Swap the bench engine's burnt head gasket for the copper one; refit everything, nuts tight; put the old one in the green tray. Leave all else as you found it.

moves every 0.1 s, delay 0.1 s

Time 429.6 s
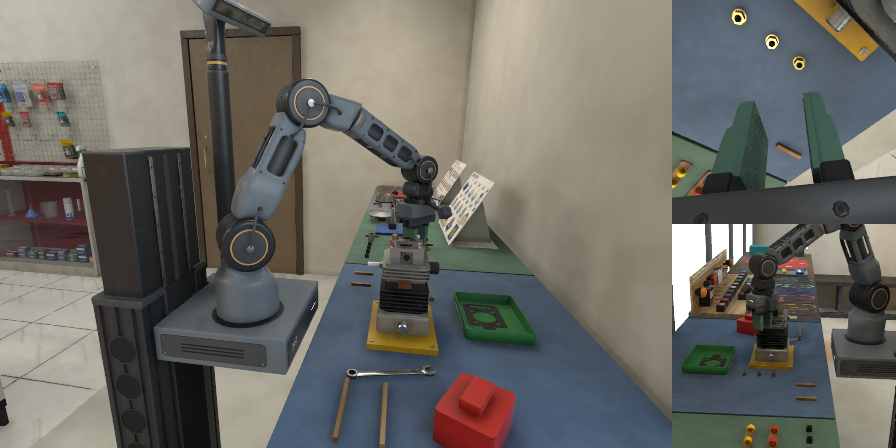C514 R554578485500600500435500424028e486489456

R503543504500451500500
R501545502500451500500
R500546501500451500500
R500543500500455500500
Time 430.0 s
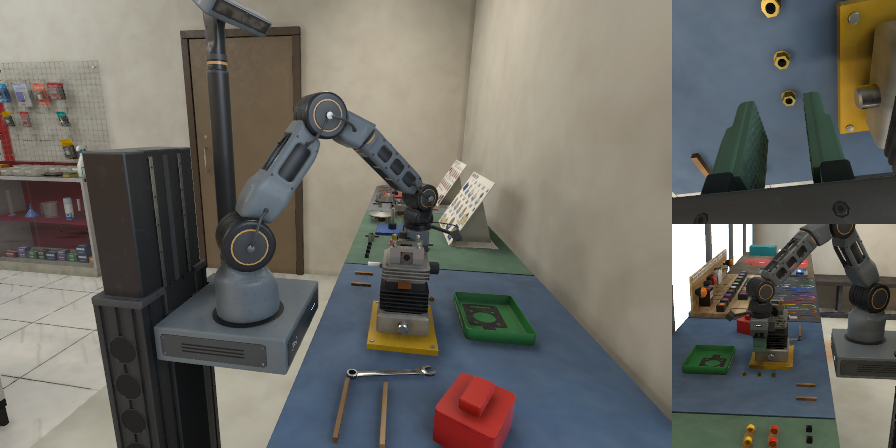C514 R555597486500600500501500400028e495495460

R500527500500471500500
hold
hold
R500499500500500500500
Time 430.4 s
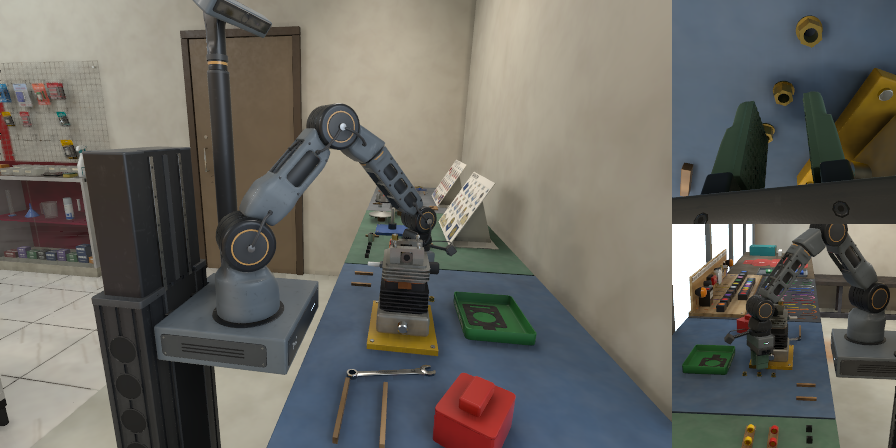C514 R555606486500600500535500406028e498498461

R500500500
hold
R500501500500500500497
R500509500
R500517500
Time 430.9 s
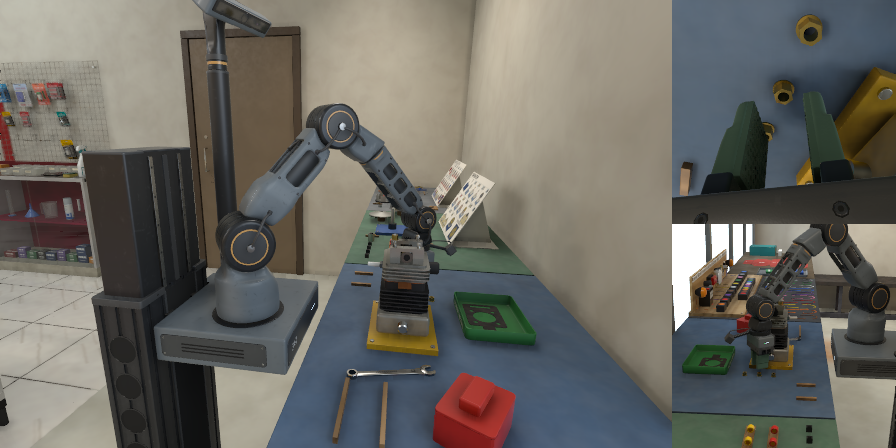C514 R555607486500600500535500406028e499499462

R500518500500501500500
R500513500
R500506500
hold
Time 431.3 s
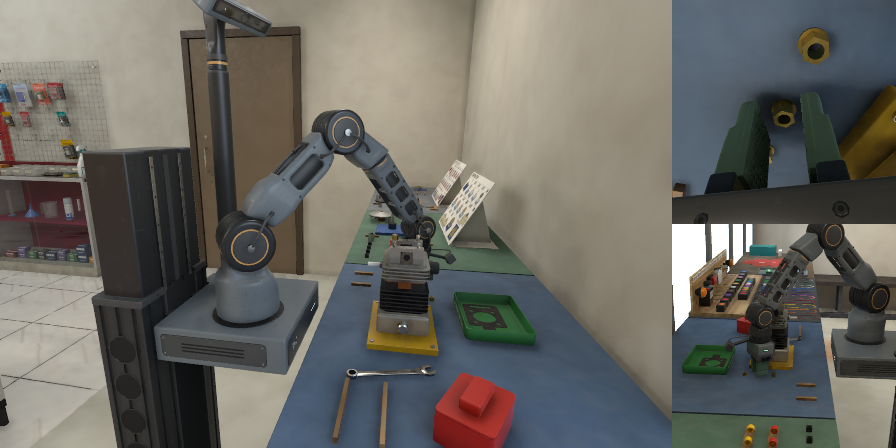C514 R555613486500600500534500406025e501501463

hold
R500500500500500500475
hold
hold
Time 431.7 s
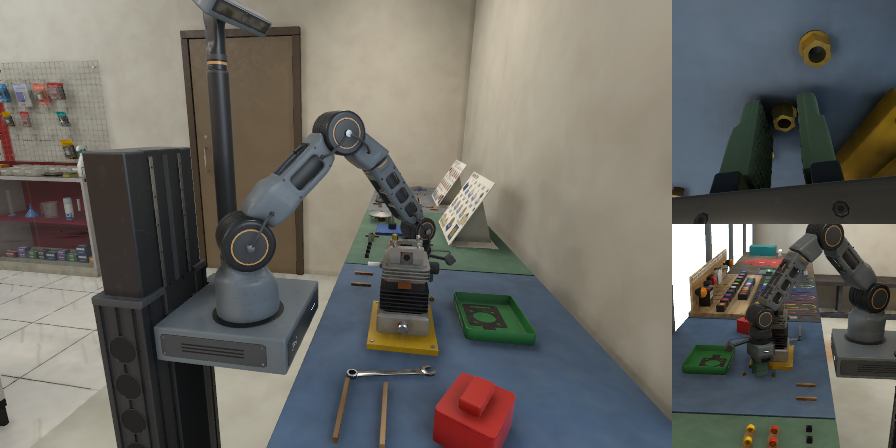C514 R555613486500600500534500406013e501501463

hold
hold
hold
R500494500
R499485499500499500500
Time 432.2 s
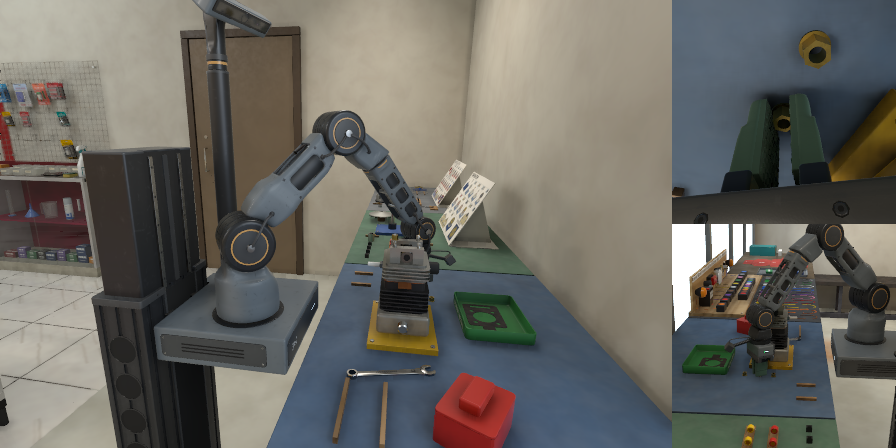C514 R555612486500600500535500406012e501501463

R494468497500496500500
R489453495500493500500
R487445494500491500500
R487445494500491500500
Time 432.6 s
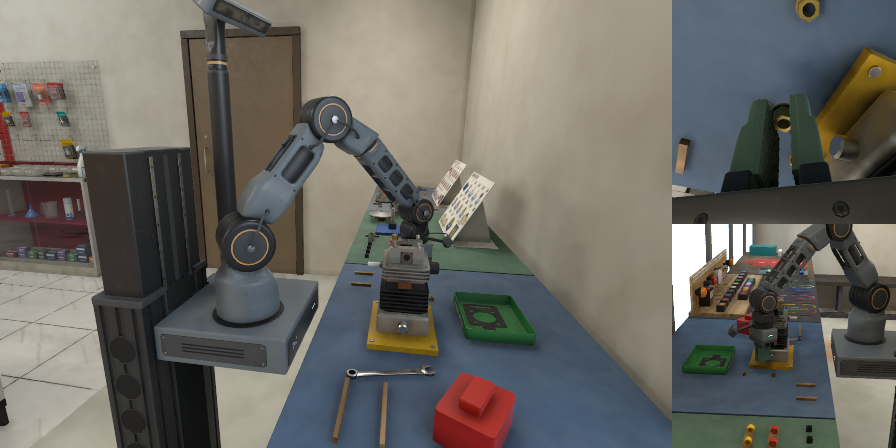C514 R551595485501600500543500410012e490491458

R487445493500490501500
R488446491500489501500
R490450486499486501500
R492455481499482500500
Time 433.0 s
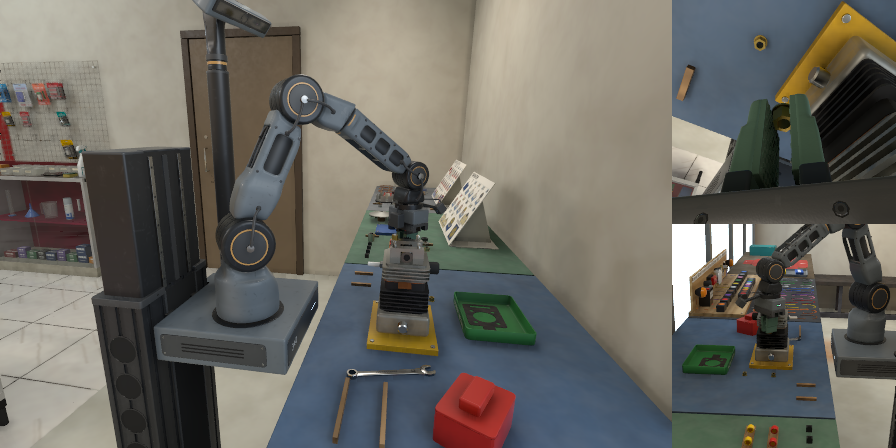C514 R546570480500600500561500420012e476484451

R494461474500476500500
R495466467500471501500
R498472460499466501500
R500477455499462500500
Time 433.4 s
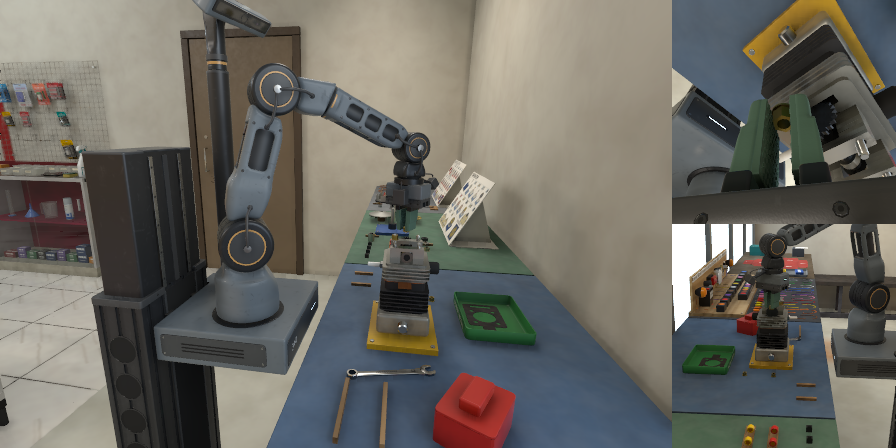C514 R544556465500600500589500455012e466481445

R502482450500458500500
R503486449500455501500
R503494452499454501500
R503501460499457500500
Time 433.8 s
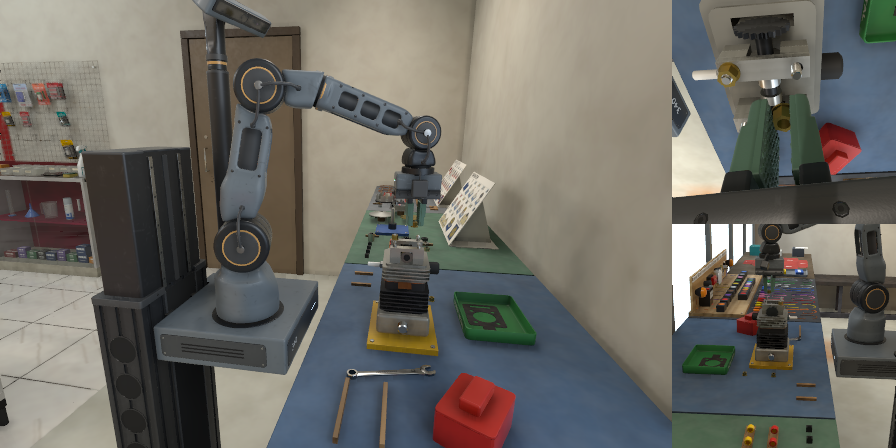C514 R545551444500600501598500518012e463480441

R502505476499473500500
R501505491499490500500
hold
R500501501
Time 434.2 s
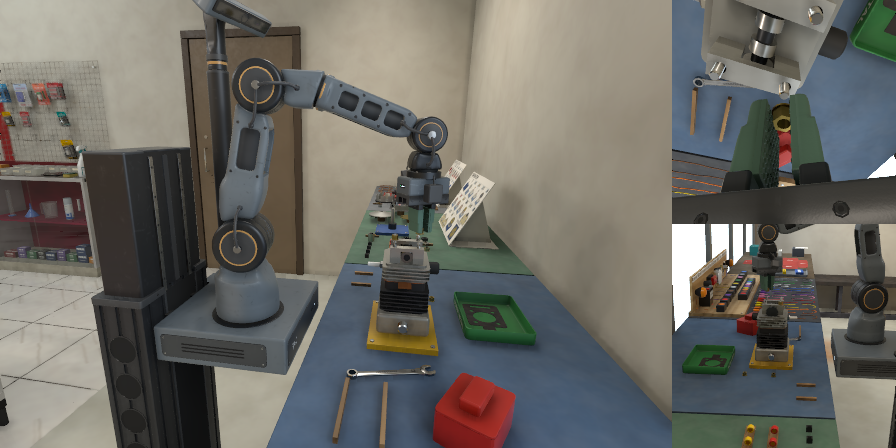C514 R545553440500600500594500534012e463480441

hold
hold
R501505499
R501509499
R500511499
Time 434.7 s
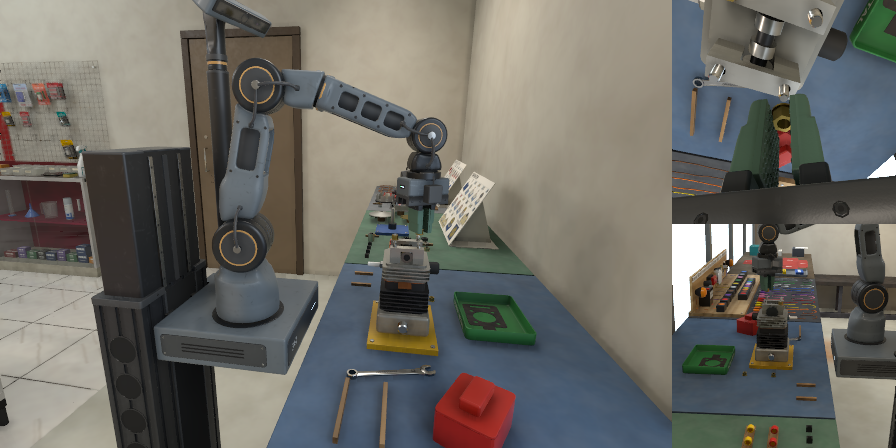C514 R546554440500600500594500534012e464480441

R500511500
R500511500
R500510500
R500506500
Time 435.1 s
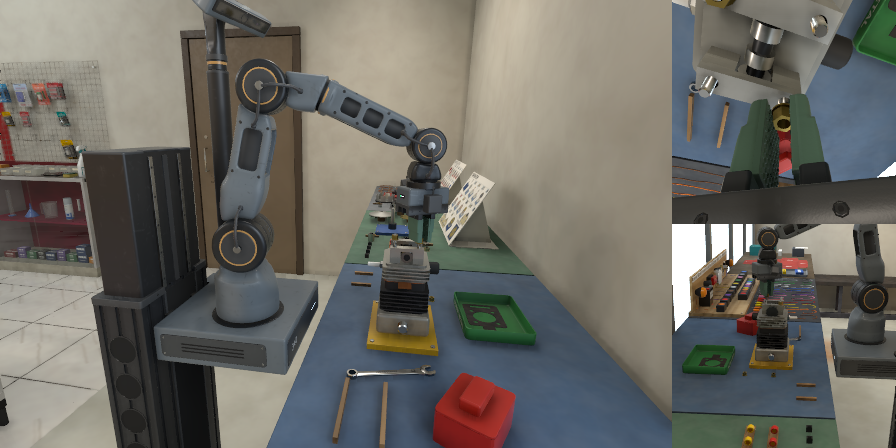C514 R546559440500600500594500534012e466480441

hold
hold
R501502500501524500500
R501502500500548500500
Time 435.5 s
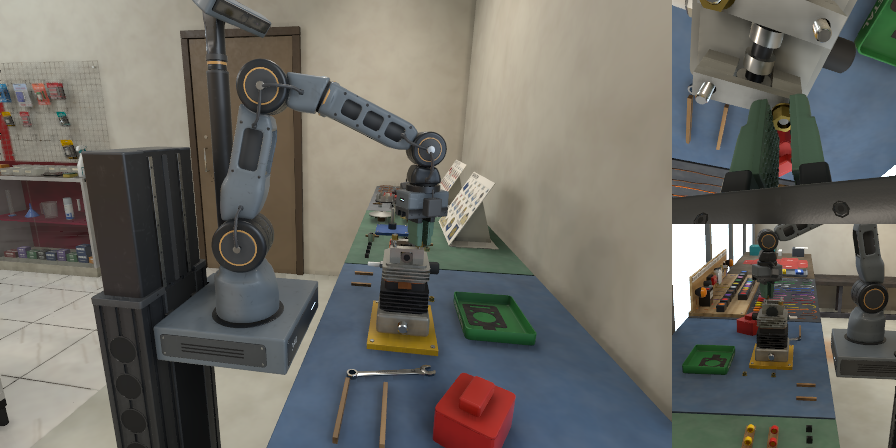C514 R545560440500600500595500531012e466480441

R501502500500559499500
R501502500500560499500
R501502500500560499500
R501501500500560500500
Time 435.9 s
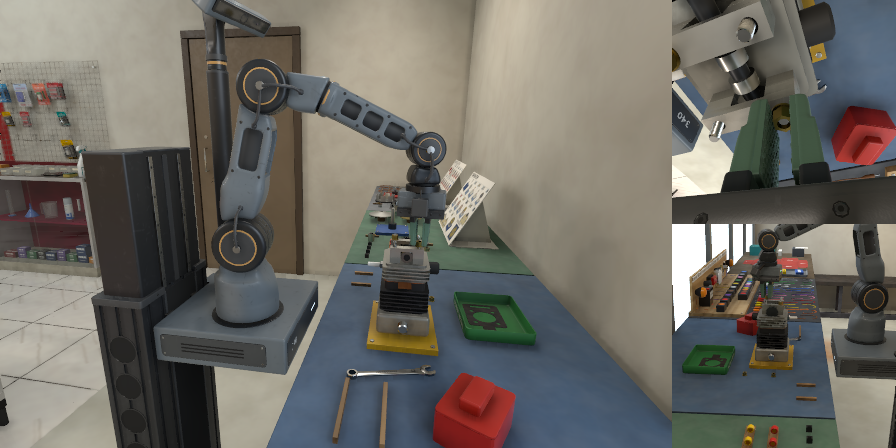C514 R545560440500600500580500440012e466480441

R501501500500561499500
R501501500500561499500
R501501500500560499500
R501501500500560499500
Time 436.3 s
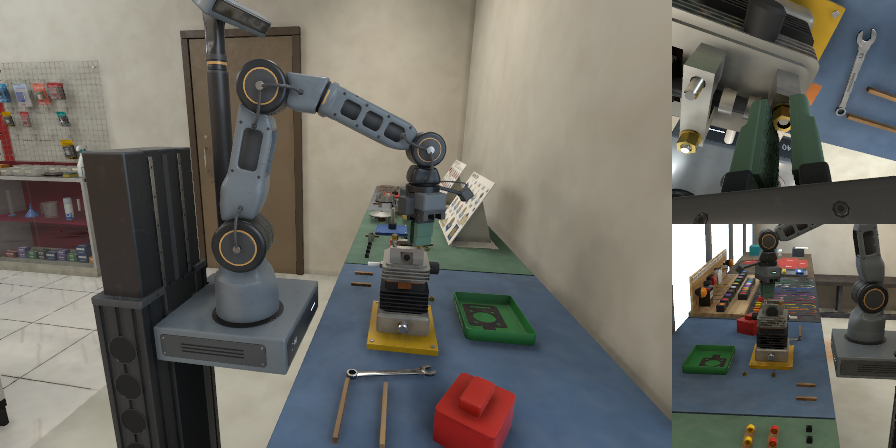C514 R545560440500600500505500400012e466480441

R502501500500560499500
R501501500500560499500
R501501499500560499500
R501501499500560499500
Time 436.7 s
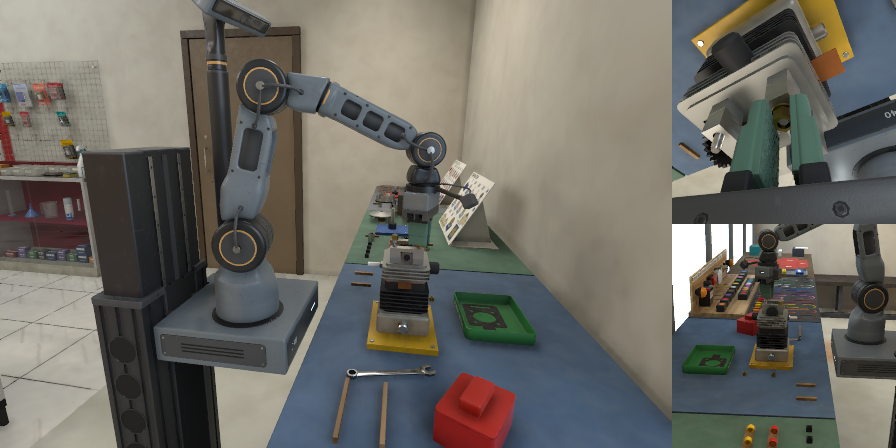C514 R545560440500600500434500425012e466480441

R501501499500560499500
R501501499500560499500
R501501499500560499500
R501501499500561500500
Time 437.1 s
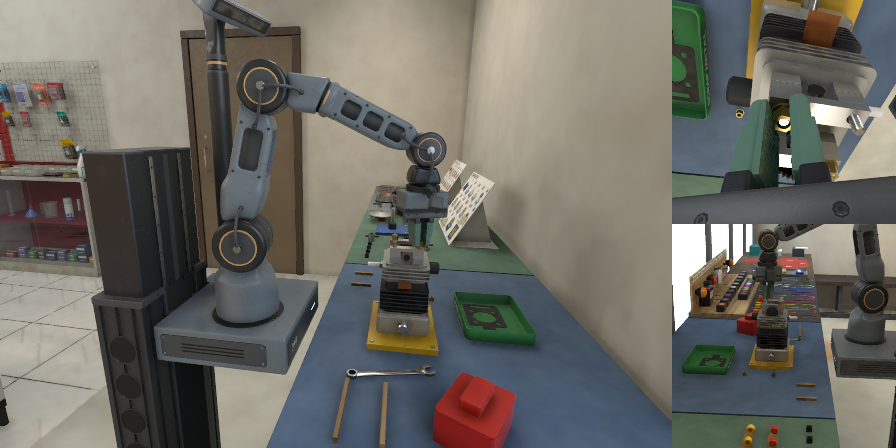C514 R545560440500600500401500513012e466480441

R501501499500561500500
R501501499500560499500
R501501499500560499500
R500501499500556499500
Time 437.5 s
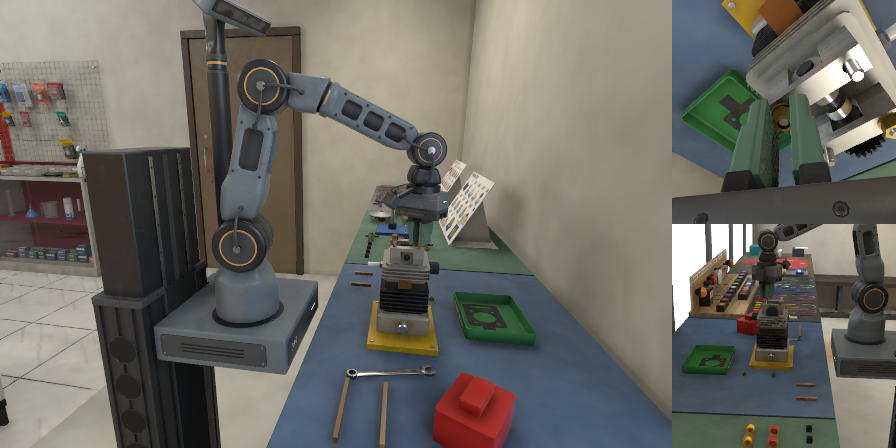C514 R546560440500600501438499578012e466480441

R500501499499536500500
R500501499499514500500
hold
R500501499500500500500
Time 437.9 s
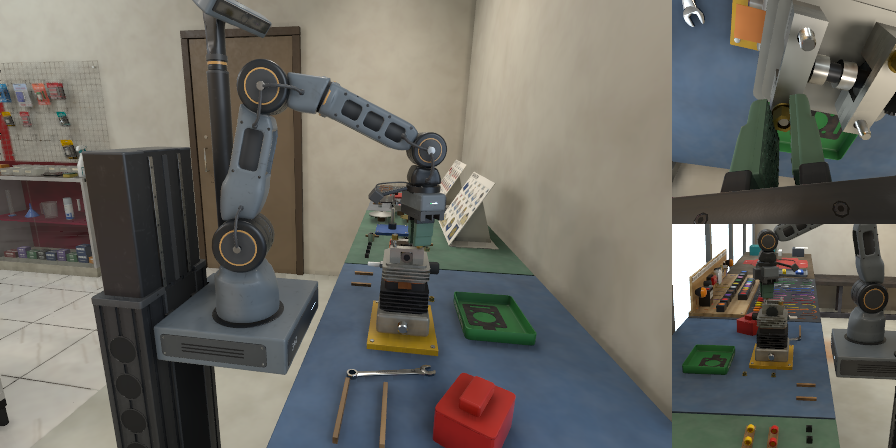C514 R546560440500600500477500597012e466480441

hold
R500501499500500500510
R500501499500500500508
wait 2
R500500500
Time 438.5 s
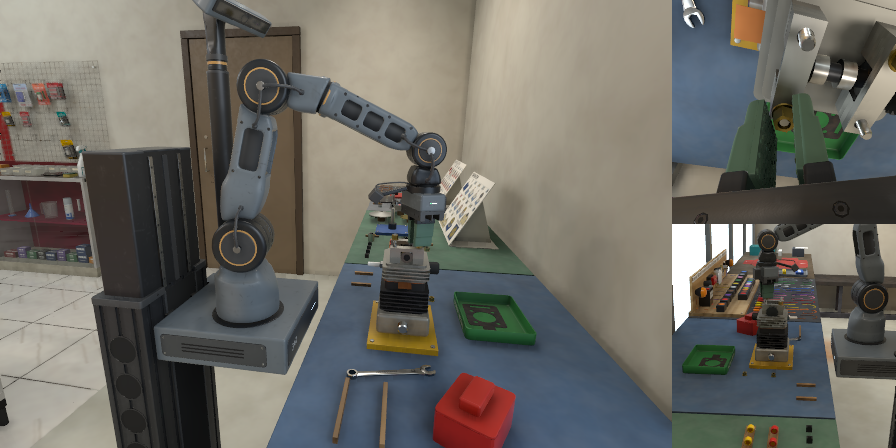C514 R546560440500600500477500597022e466480441

hold
R500499500500496500500
R500500500500475500500
R500500500500454500500
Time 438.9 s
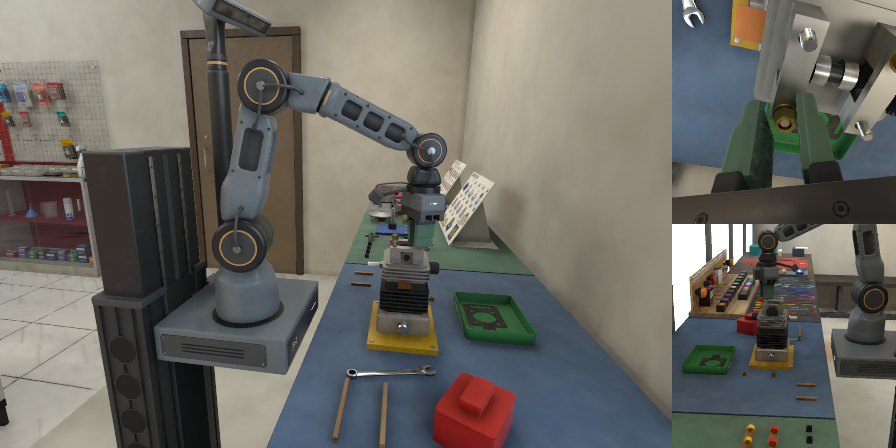C514 R546560440500600500463500593020e466480441

R500500500500443500500
R500500500500441501500
R500500500500441501500
R500500500500441500500
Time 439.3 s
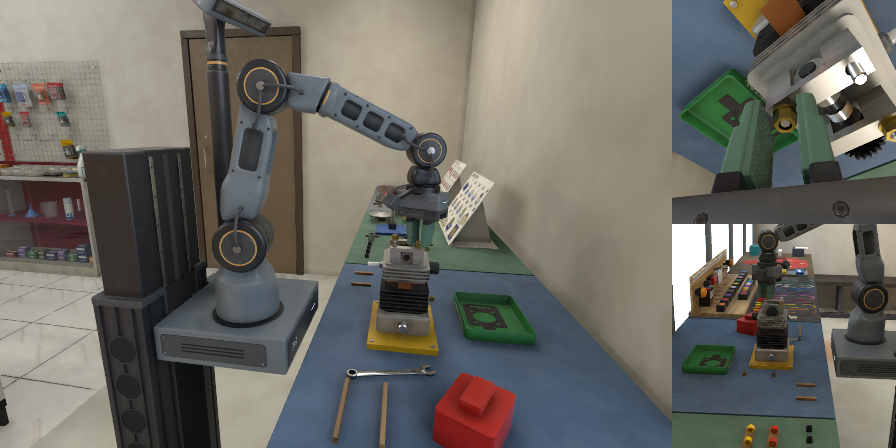C514 R546560440500600500410500543020e466480441

R500500500500440500500
R500500500500440500500
R500500500500441501500
R500500500500441501500
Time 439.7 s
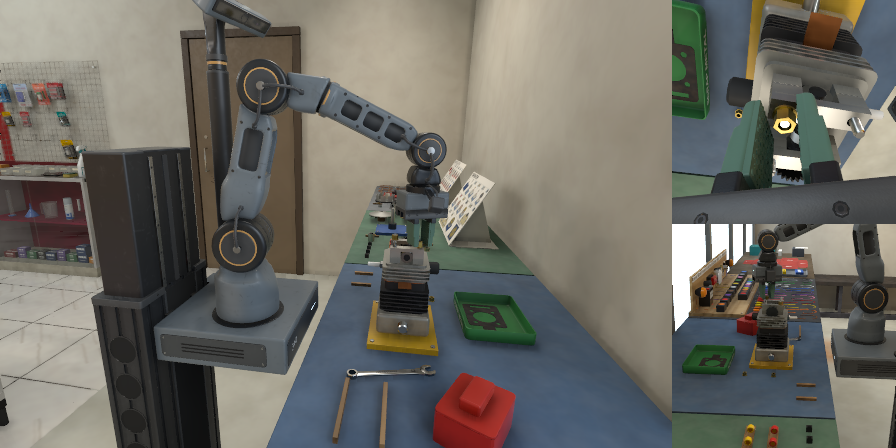C514 R546560440500600500409500458020e466480441

R500500500500441500500
R500500500500441500500
R500500500500441501500
R500500500500440501500
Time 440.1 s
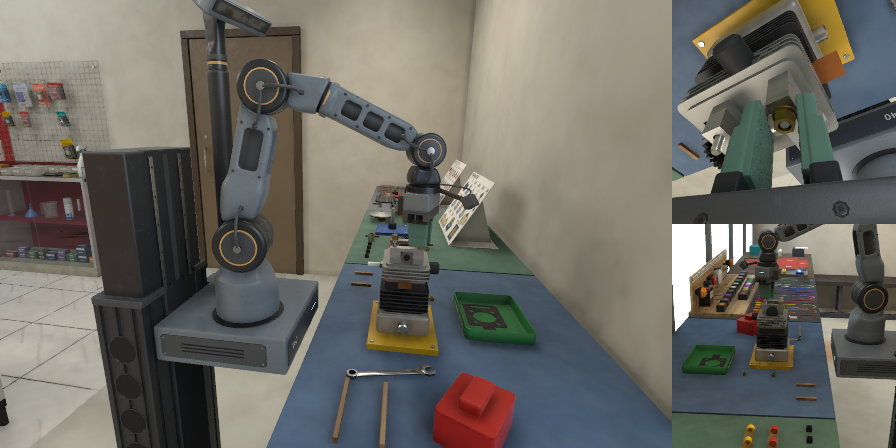C514 R546560440500600500473500404020e466480441

R500500500500440500500
R500500499500441500500
R500500499500441501500
R500500500500441501500
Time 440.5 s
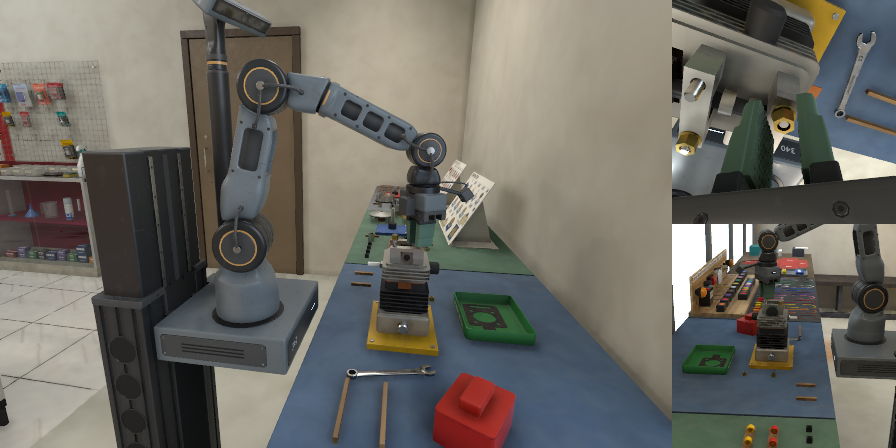C514 R546560440500600500557500418020e466480441

R500500500500441500500
R500500500500441500500
R500500500500441500500
R500500500500441500500
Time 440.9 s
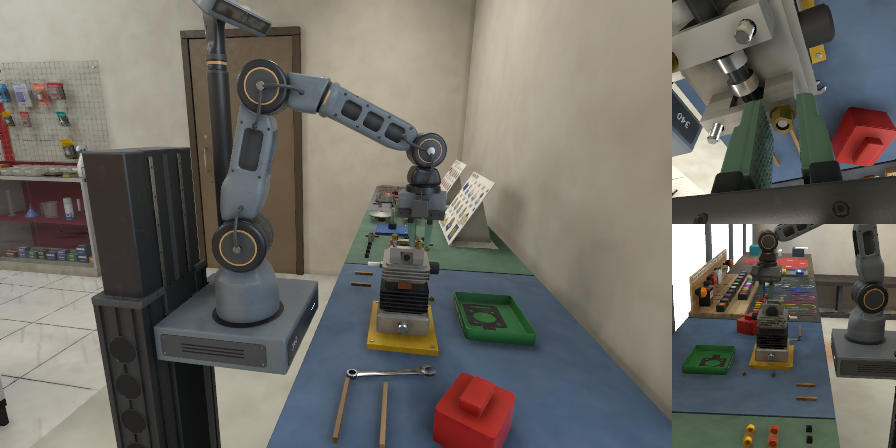C514 R546560440500600500600500501020e466480441

R500500500500440500500
R500500500500444501480
R500500500500465501500
R500500500500487500500
